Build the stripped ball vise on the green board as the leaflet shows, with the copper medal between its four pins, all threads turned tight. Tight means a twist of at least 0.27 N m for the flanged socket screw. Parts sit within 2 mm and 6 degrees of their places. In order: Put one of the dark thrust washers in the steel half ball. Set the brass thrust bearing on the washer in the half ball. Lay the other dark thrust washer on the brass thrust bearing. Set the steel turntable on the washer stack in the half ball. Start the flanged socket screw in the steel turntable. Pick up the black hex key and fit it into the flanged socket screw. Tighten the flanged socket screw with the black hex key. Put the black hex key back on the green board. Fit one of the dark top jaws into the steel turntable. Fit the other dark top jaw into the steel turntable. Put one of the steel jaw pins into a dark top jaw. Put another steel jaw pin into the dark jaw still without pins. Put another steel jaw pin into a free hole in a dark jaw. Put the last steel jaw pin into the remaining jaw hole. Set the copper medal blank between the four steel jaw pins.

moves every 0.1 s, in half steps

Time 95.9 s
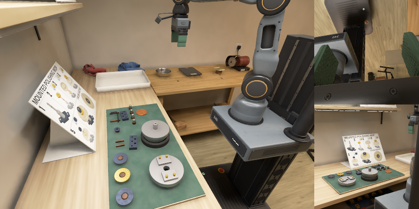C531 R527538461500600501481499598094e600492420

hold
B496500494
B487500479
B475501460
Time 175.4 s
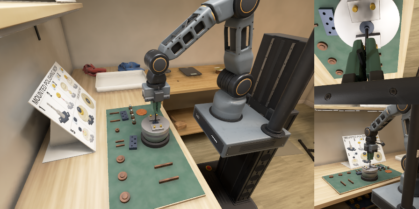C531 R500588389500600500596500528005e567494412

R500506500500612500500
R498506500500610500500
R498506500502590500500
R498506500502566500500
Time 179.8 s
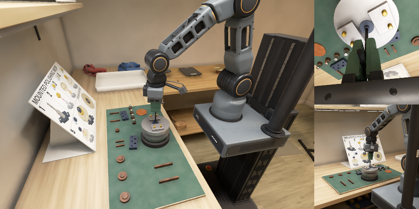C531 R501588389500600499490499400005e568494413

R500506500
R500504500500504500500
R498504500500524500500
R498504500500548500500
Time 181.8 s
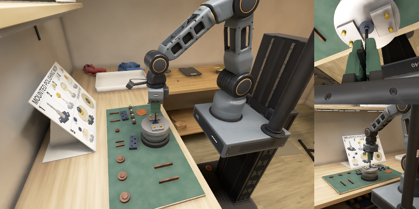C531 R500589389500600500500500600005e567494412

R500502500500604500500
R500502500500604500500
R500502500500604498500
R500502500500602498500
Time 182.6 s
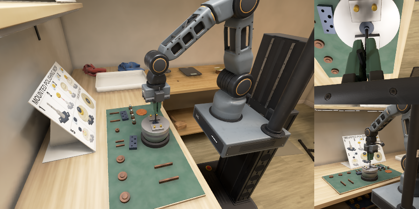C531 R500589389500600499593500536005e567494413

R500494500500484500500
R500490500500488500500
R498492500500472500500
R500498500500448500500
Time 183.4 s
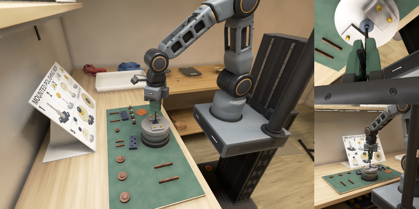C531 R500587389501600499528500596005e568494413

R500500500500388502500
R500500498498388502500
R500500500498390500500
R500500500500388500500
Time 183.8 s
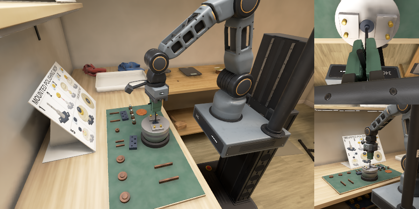C531 R500587389501600499448501585005e568494413

R500500500500390500500
R500500500500388502500
R500500500500388502500
R502500500500388500500
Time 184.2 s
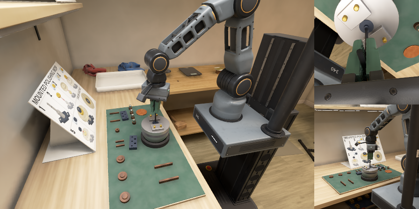C531 R500587389500600500402500519005e568494413

R500500500498390500500
R500500500498390500500
R500500500500390500500
R500500500500388502500
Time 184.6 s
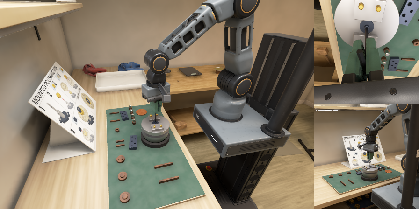C531 R500588389500600500420500441005e568494413

R500500500498388502500
R500498502498392500500
R500498502500410500500
R500500500500432500500
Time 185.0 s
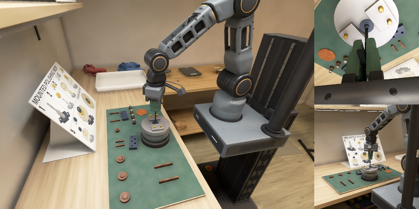C531 R500587389500600500479500402005e568494413

R500500500500462500500
R500500500
R500500500500498500500
hold
hold
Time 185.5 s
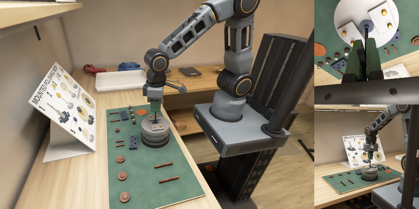C531 R500587389500600500490500401005e568494413

R500502500
R500504500
R500506500
R500506500
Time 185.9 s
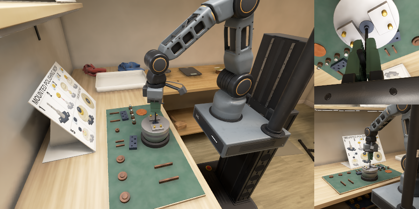C531 R500588389501600500490500401005e567494413

R500506500
R500504502500504500500
R498502502500524500500
R498500500500548500500
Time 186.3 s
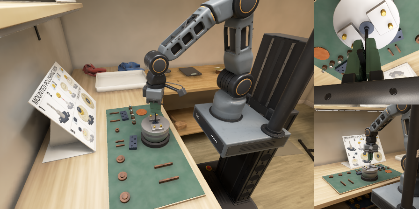C531 R500589389501600499478500402005e567494412

R498500500502576500500
R500500502502596500500
R500500502500606502500
R500500500500606500500
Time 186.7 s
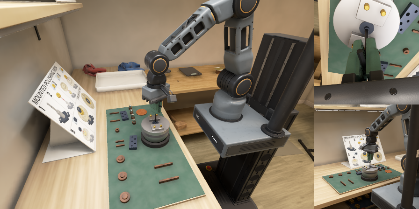C531 R501589389500600499420499441005e567494413

R500500500502608500500
R500500498502606500500
R500500500500606500500
R498500500500606498500
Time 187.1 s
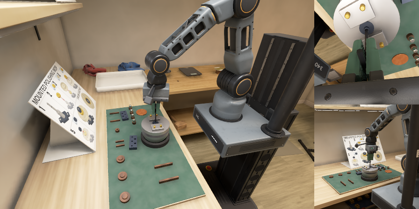C531 R500589389500600499401500515005e567494413

R498500500500606498500
R500500500500604500500
R500500500500588502500
R500500500500568500500
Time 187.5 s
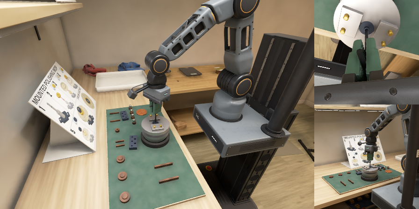C531 R500589389499600500434500575005e567494413

R500500500500552500500
R500500500500542500500
R500500500500538500500
R500500500500538500500
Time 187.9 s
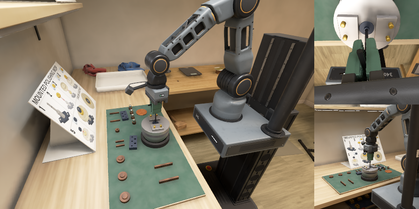C531 R500589389499600500462500592005e567494412

R500500500500536500500
R500500500500536500500
R500500500500536500500
R500500500500538500500
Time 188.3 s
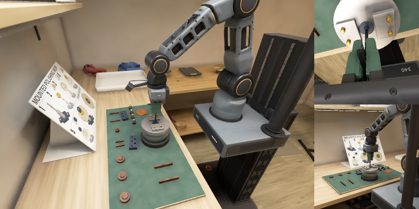C531 R500589389499600500488500599005e567494412

R500500500500538500500
R500500500500536500500
R500500500500536500500
R500500500500536500500
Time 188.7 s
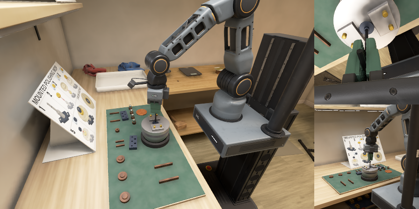C531 R500589389499600500516500599005e567494412

R500500500500538500500
R500500500500538500500
R500500500500536500500
R500500500500536500500
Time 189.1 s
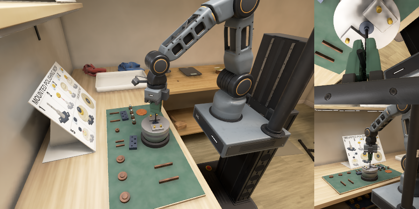C531 R500589389499600500543500590005e567494412

R500500500500536500500
R500500500500538500500
R500500500500538500500
R500500500500536500500
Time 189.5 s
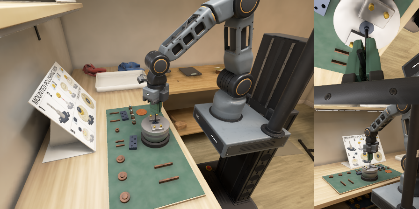C531 R500589389499600500566500575005e567494412

R500500500500536500500
R500500500500536500500
R500500500500536500500
R500500500500538500500
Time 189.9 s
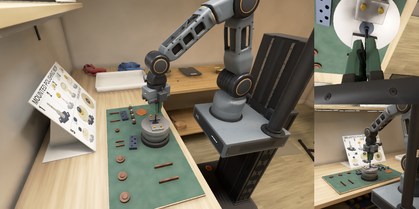C531 R500589389499600500584500554005e567494412

R500500500500538500500
R500500500500536500500
R500500500500536500500
R500500500500538500500
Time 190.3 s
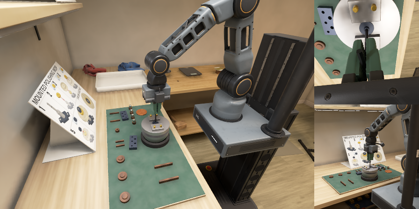C531 R500589389500600500596500529005e567494412

R500500500500538500500
R498500500500536500500
R498500500500528500500
R500500500500500500500
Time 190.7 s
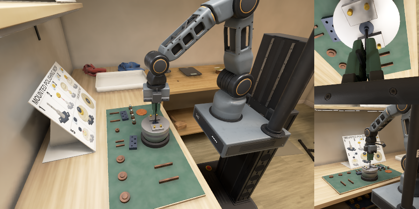C531 R500589389500600501600500509005e567494412

hold
hold
hold
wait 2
R498500500500490500500
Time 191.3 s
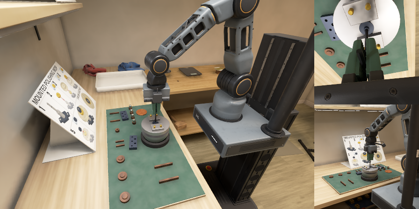C531 R500589389500600501599500514005e567494412

R498500502498482500500
R498498502498486500500
R498496500
R500492500
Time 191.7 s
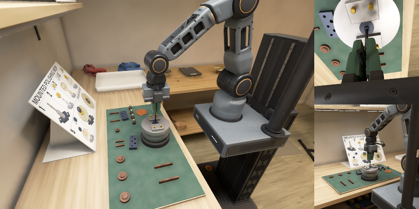C531 R500589389501600500598499522005e567494412

R500492500500496500500
R500494500500476500500
R500498500500450500500
R500500500500422500500
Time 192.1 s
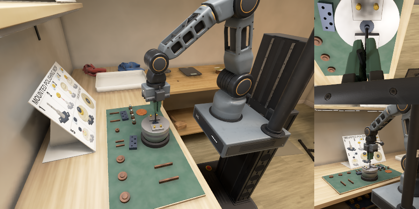C531 R500588389500600500589500546005e567494413

R500500500498402500500
R500500500498392500500
R500500500500390500500
R500500500500388500500
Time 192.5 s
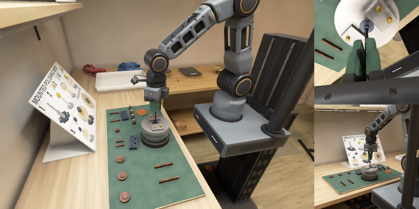C531 R500588389500600500538500593005e567494413

R500500500500392500500
R500500500498392500500
R500500500498394500500
R500500500500410500500
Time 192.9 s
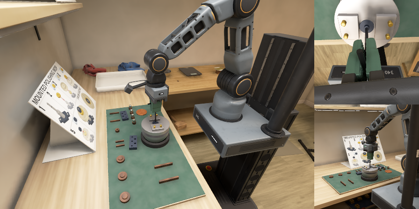C531 R500588389501600500460500592005e567494413

R500500500500432502500
R500500500500464500500
R500500500500488500500
R500500500
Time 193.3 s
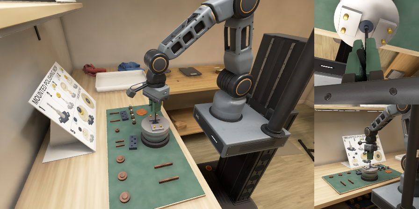C531 R500588389500600500433500574005e567494413

hold
hold
R502500500
R502500500500498500500
R502502500
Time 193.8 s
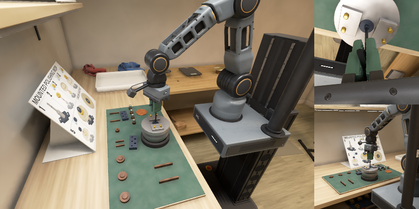C531 R501588389500600500432500574005e568494413

R500504500
R500506500
hold
hold
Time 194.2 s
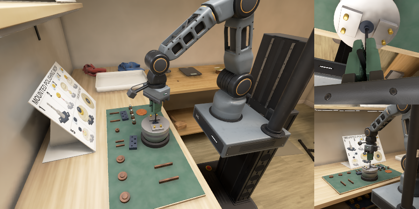C531 R500589389500600500432500573005e567494413

hold
R502502500500500498539
hold
hold
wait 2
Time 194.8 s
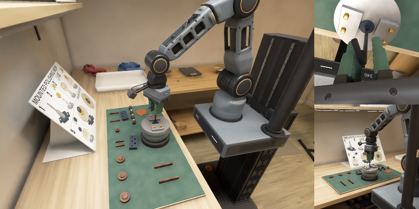C531 R501589389500600500432500573023e567494412

hold
hold
hold
hold
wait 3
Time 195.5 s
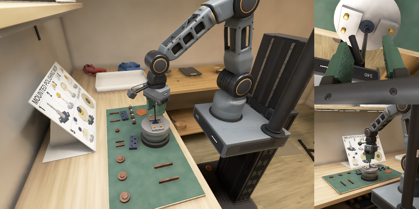C531 R501589389500600500432500573044e567494412

R500500500497508504500
R500502498493518507500
R503504496489532514500
R503506494486546522500
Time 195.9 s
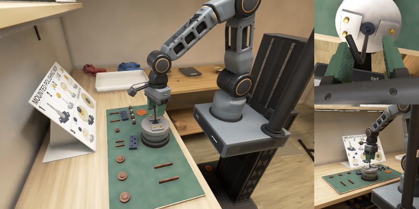C531 R501589388495600496442500582044e570493413

R503506492487558526500
R503506492489562529500
R501504494493560527500
R503504496496558526488
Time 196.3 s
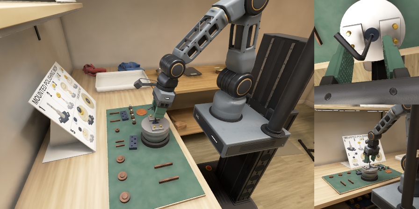C531 R501591387475597494477500597044e577492415

R502506498498558524500
R502506498501558520500
R502506498503558519500
R502506500507564519500
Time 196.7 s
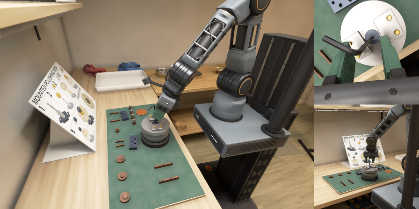C531 R502592387458590511525500597034e577492414

R502506500507568517500
R502506500507566515500
R502506500508558512500
R502504500507540507500
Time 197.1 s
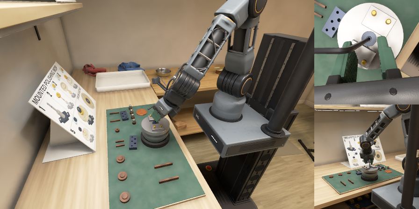C531 R502593387459584536566500575032e571494407

R502502500503524505500
hold
R500500500500502500500
hold
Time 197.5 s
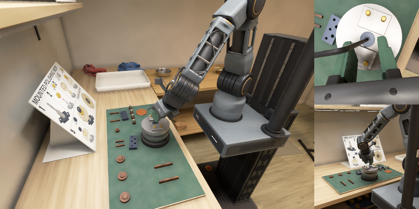C531 R503593387462583541574501567032e569494405

hold
R500500498500500500488
R500500498502500498468
hold
R500500500500500500500
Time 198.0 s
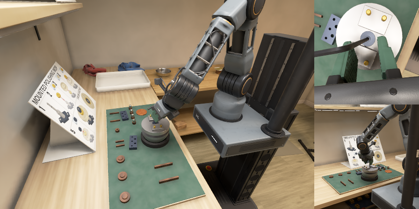C531 R503593386462582542574499567031e569495404

R500500500
hold
hold
hold
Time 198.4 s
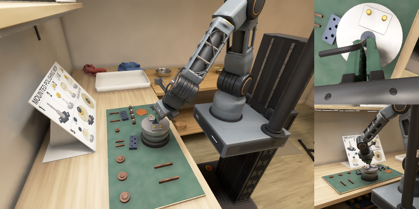C531 R503593386462583542574500567005e569495404

hold
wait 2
R500492500
R500482500
R495474503496502497500
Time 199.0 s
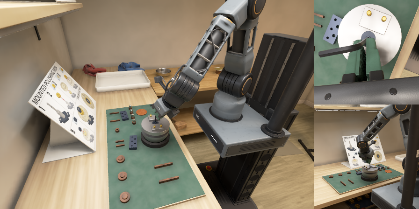C531 R503591386462583542574500567005e570494405

R488472508491504492500
R477482516480506484500
R468496523472510477500
R456506533463514469500
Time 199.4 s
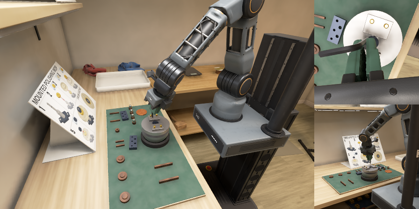C531 R498588389474591532577500564005e570493409

R445510539455518464500
R438518542449518465500
R436528542447518466500
R438538540448516471500
